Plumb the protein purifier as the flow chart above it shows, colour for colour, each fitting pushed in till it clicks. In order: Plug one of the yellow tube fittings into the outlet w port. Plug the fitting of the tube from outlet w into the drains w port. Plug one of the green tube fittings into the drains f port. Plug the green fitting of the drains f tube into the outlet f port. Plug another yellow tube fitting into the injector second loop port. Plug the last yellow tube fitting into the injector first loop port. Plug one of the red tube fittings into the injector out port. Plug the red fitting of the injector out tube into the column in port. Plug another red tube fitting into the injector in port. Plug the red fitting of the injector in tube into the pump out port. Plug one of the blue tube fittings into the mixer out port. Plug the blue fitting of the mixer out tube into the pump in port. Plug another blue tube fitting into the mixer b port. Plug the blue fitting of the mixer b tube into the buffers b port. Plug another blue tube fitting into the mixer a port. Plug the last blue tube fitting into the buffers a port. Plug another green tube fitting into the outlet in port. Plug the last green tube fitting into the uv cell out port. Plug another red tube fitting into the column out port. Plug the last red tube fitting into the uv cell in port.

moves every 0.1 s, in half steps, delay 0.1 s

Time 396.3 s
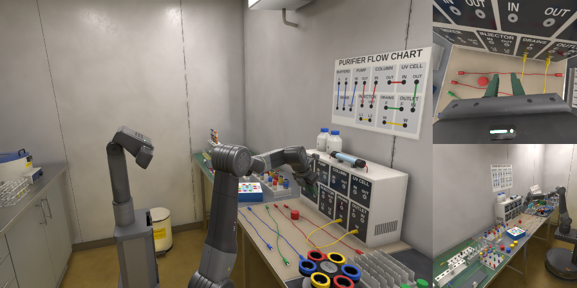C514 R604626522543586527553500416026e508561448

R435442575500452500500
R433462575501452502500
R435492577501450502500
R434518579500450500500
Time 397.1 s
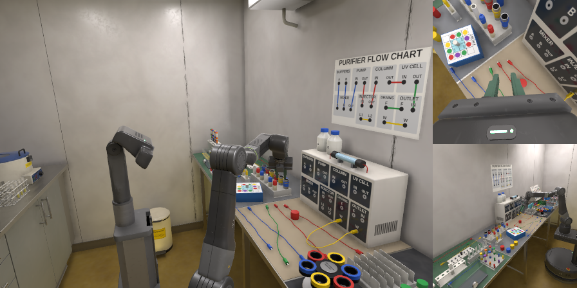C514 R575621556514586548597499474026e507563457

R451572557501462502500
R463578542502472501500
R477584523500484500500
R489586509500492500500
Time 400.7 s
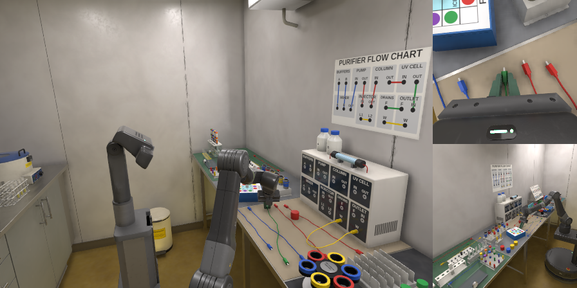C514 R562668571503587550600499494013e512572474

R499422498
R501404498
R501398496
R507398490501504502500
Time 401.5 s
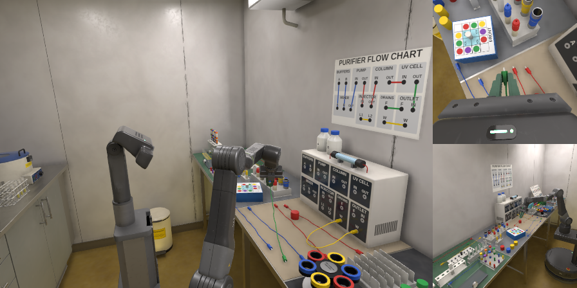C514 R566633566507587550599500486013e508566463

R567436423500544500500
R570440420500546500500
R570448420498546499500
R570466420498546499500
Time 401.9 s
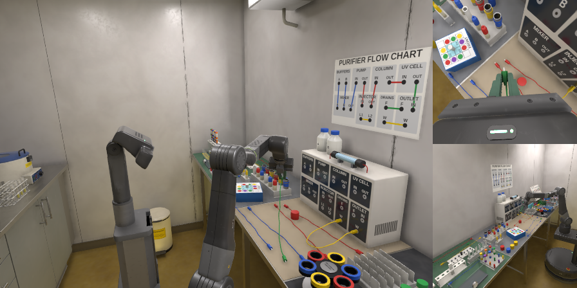C514 R582618549523587545588501453013e507562453

R570488420500544500500
R568518421500544500500
R565544423500544500500
R565562425498542499500
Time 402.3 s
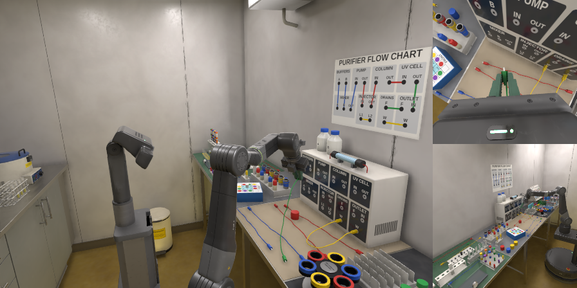C514 R596616534534587536571501430013e508562450

R564568426498542499500
R565570429500542500500
R565568431501540498500
R559560444501532498500
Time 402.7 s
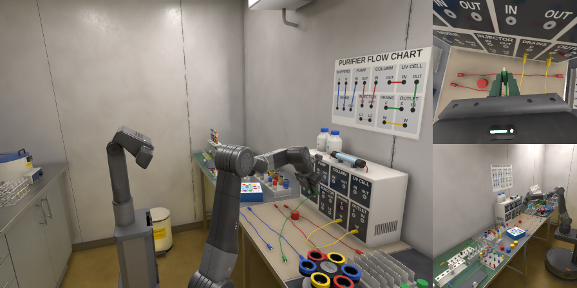C514 R612632517544587521542501409013e514563451

R552550461500524500500
R541538478500516500500
R530524490500508500500
R515512498
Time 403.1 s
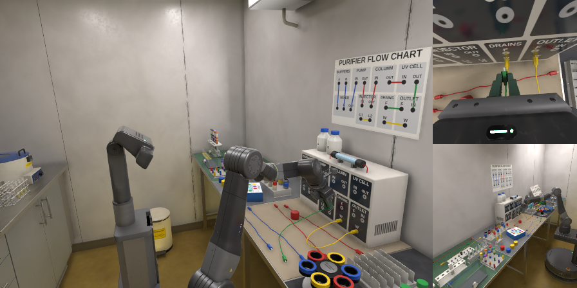C514 R623643510547587514527501404013e521566454

R506504500
hold
hold
hold
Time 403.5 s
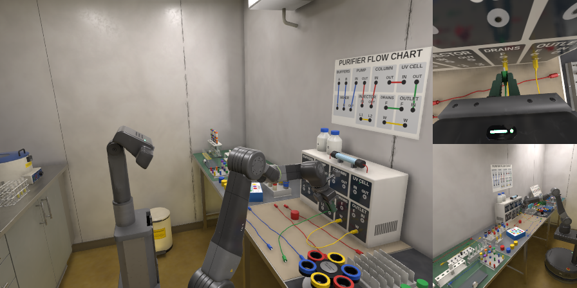C514 R624644510547587514527501404013e522567455

R508496500498502499500
R516494502
R519496505498502499500
R518498503
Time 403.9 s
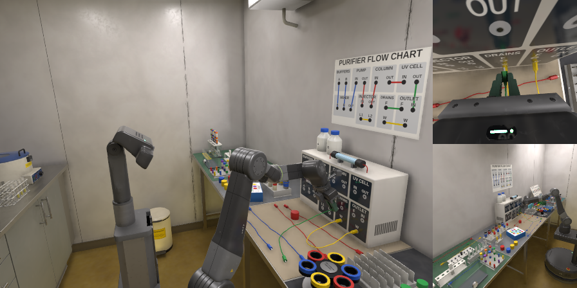C514 R627644511547587512526500403013e523568456

R518498503
R516498502
R512498501
R512498503501500498500
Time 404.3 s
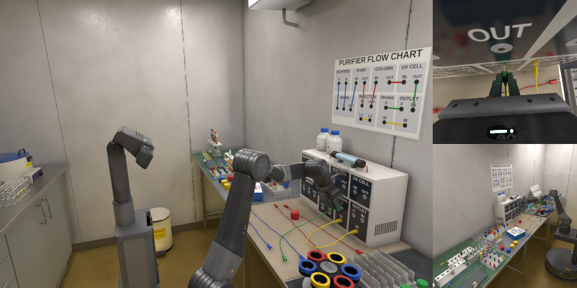C514 R631644512547587512525499403013e526569458

R513500504
R517500505
R521500506504498495500
R523500506
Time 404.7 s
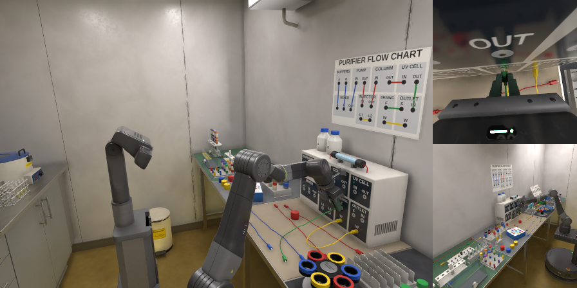C514 R631644512547588511525499403013e528570459

R527500508
R525500507502500494500
R525502507
hold
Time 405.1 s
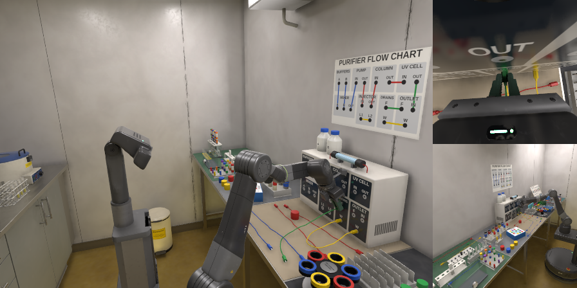C514 R632644512547588512525499403013e529571460

hold
R512502503
R502502501502500492510
R498500499
hold
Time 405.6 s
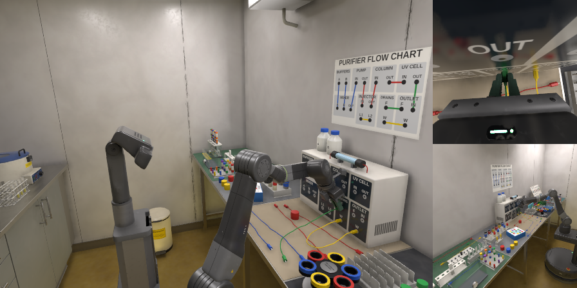C514 R632644512549587512525499403013e528570459

hold
hold
hold
hold
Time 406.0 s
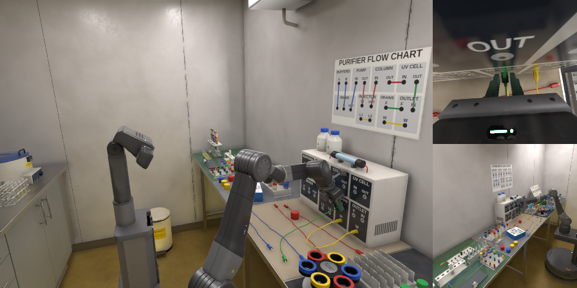C514 R633644512549586512525499403023e528570459

hold
hold
hold
R491488495
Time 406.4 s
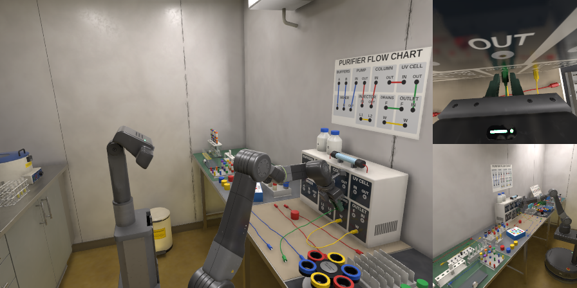C514 R632644512550586512525499403023e527570459

R481476493
R463464485500506500500
R444458476500514500503
R423458464500526500500
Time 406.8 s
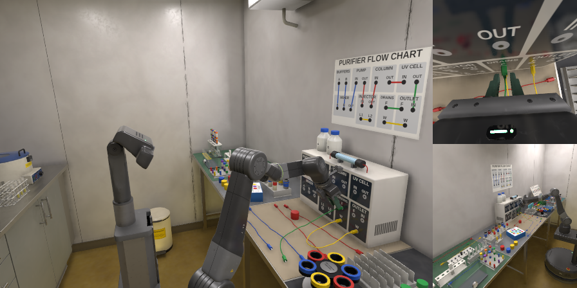C514 R627639510550586511522499402023e523568456

R410468452499538502500
R406482443499550502500
R409492439500556500500
R413496439500560500500
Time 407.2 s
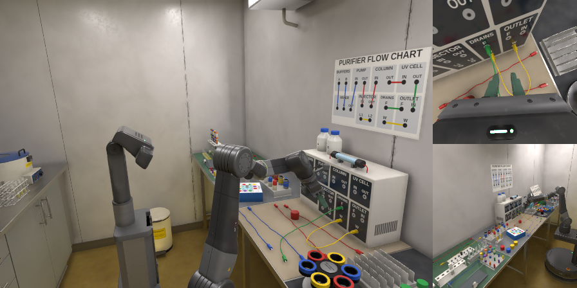C514 R606633498551586493487500401026e507561446

R417498440501562502500
R420498438501564502500
R420498438499564502500
R421500441499562502500
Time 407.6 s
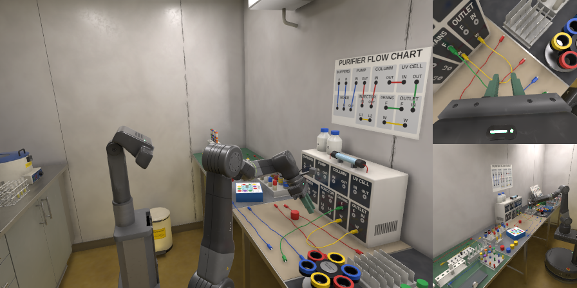C514 R591632487544586474449500414026e502559442

R421500441499562502500
R421498441499562502500
R421498441499562502500
R422506443499560502500
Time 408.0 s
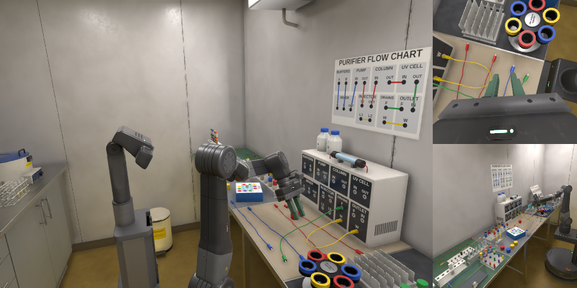C514 R574632474528586458416500445026e497558436

R430516447499554502500
R447536460499540502500
R462554473500528500500
R479560486500516500500
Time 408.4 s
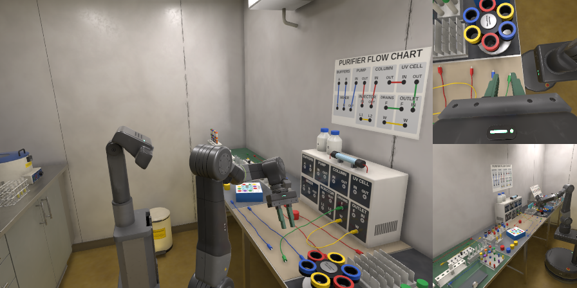C514 R560639464511586451402500479026e493557432

R491554493
R498538499
R500520500
R500506500502500501500
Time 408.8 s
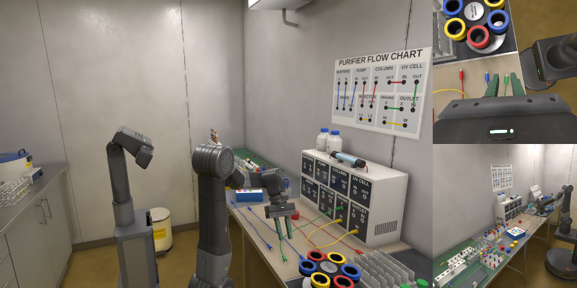C514 R559647463509586450402500482026e495557434

R501502498
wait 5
R500500500
hold
hold
hold
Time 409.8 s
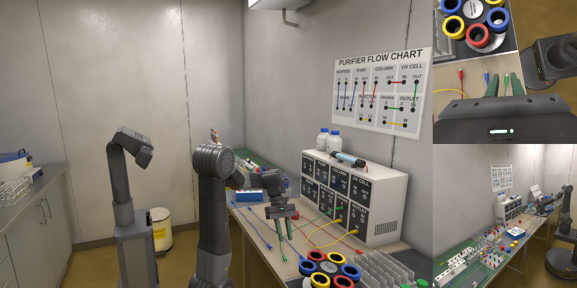C514 R559648463509587451402500482026e495557434

R499520502500508500500
R499544504500518500500
R500566506500524500500
R498576506500524500500
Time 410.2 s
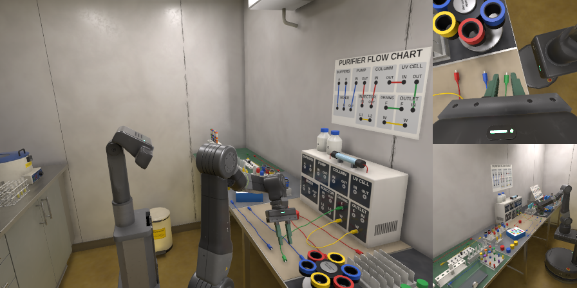C514 R559657464504587450400500493026e500558440

R499570504500516500500
R498556501500508500500
R498534499
R500516500
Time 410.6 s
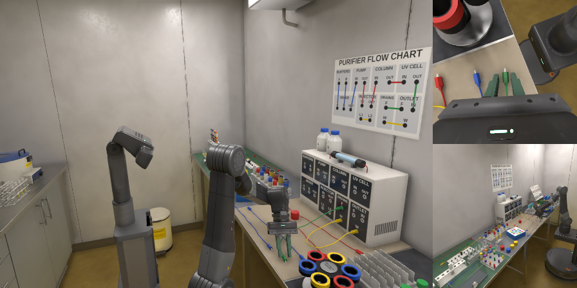C514 R559668465499586449400500501026e505560447

hold
hold
R499500498500500500474
hold
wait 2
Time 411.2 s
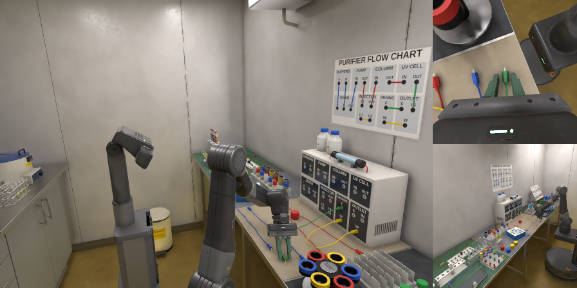C514 R559670465500586450400500500026e506561448

hold
hold
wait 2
R500486500
R500468500
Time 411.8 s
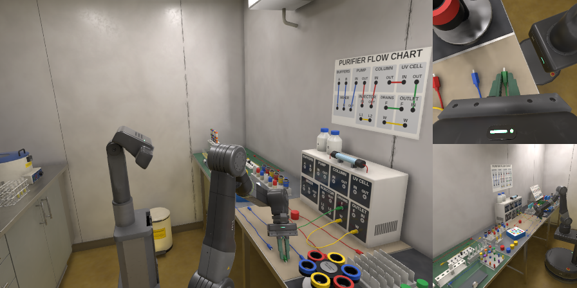C514 R559669465500586450400500500013e506561448

R499442498
R499422498
R499408498
R502400501
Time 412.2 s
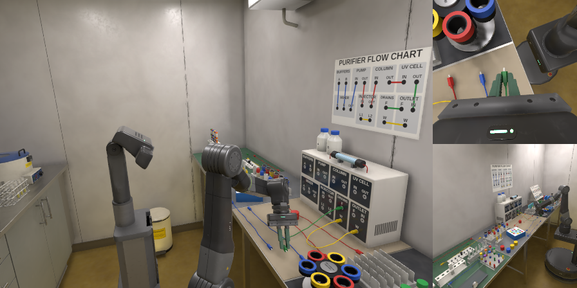C514 R559656465500587450400500500013e501559442

R508400502500494500500
R515406504500486500500
R530416511500474500500
R545428517500464500500
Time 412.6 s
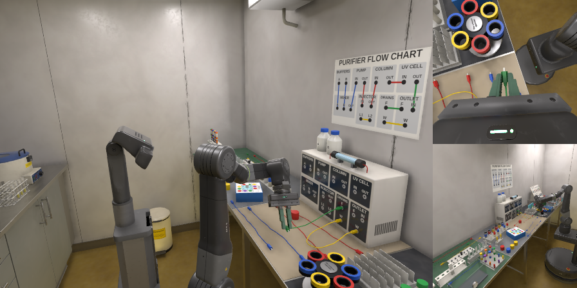C514 R561635466503587451400500493013e496557435

R560438523498454499500
R567444527500446500500
R569446528500442500500
R570446526501442498500
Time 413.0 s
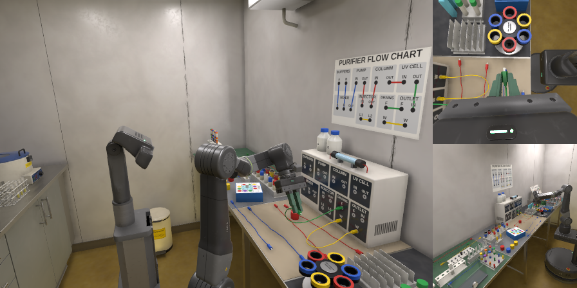C514 R576620472522587456411499454013e497557436

R570452526501442498500
R569462528501442498500
R569486528500442500500
R571510528500442500500
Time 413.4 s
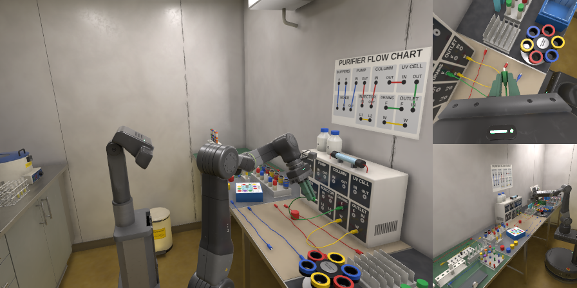C514 R589613478537587468435500424013e498558436

R572538526500442500500
R569556528502442499500
R567566527502442499500
R567568527502442501500
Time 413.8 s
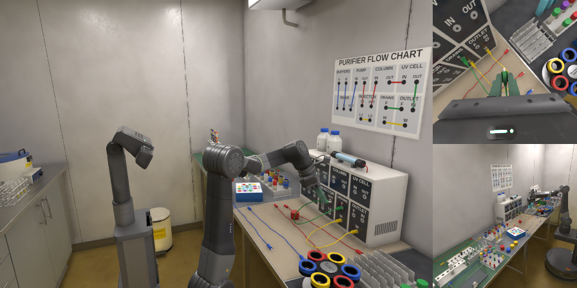C514 R605621484547587486472500404013e502558439

R569568528500444500500
R568566525500446500500
R562560523502454501500
R555550519502466501500
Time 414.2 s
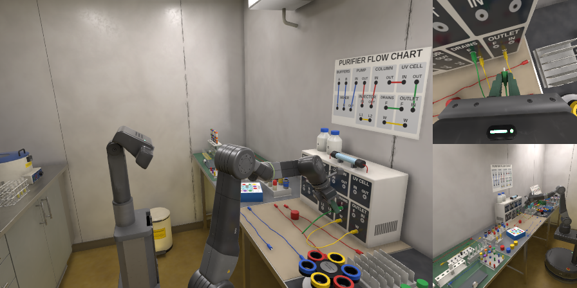C514 R620636490548587506513500401013e511561443

R544538514500480500500
R531524509500490500500
R515512504
R506504502
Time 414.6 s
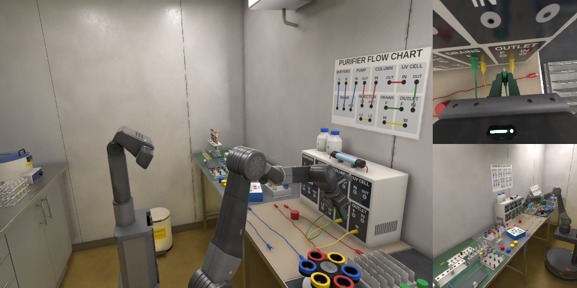C514 R628643493547587513526500403013e521564448

R500500500501500498500
hold
hold
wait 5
R506498500
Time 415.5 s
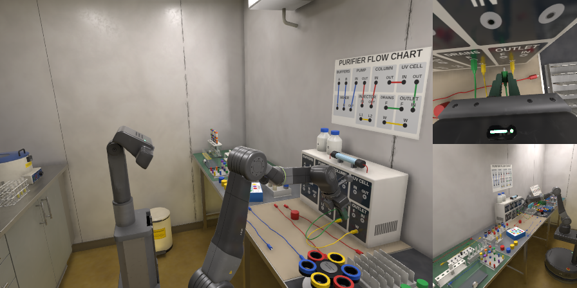C514 R629644493547587513526500403013e522565448

R514498502
R520500503
R520500503
R518498503501498498500
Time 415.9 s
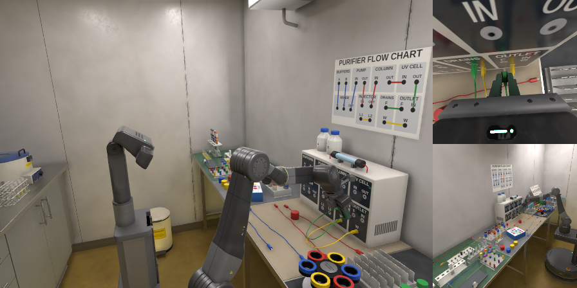C514 R632644494547587513526500403013e524566449

R516498502
R514498502
R512498503
R512498503501500498500
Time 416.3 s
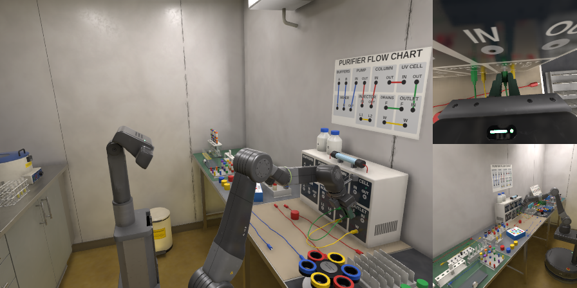C514 R635644495547587513527500404013e527567451

R515500504501500496500
R521500506
R523500506502500494500
R527500508
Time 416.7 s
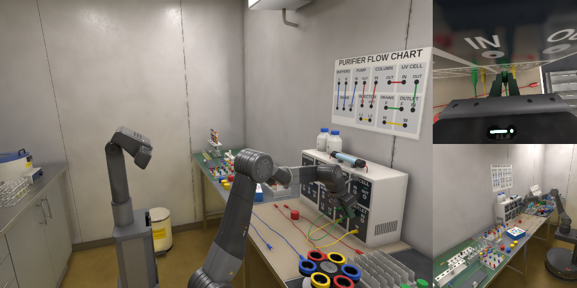C514 R636644495547587513526500404013e528568451

R531500509
hold
R523500506504500493500
hold
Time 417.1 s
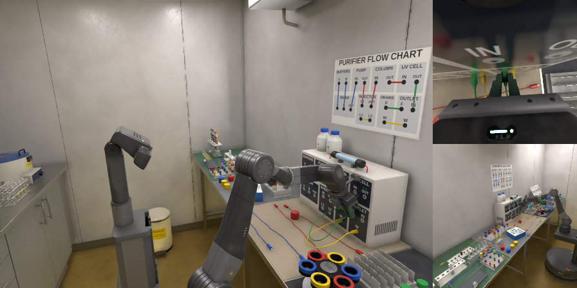C514 R637644495547587513526500404013e529569452

hold
R510500503
R500500500502500492510
R496500499
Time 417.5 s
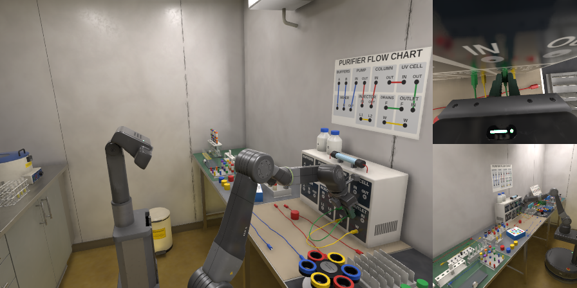C514 R637644495548586514526500404013e528568451

hold
hold
R499498498
hold
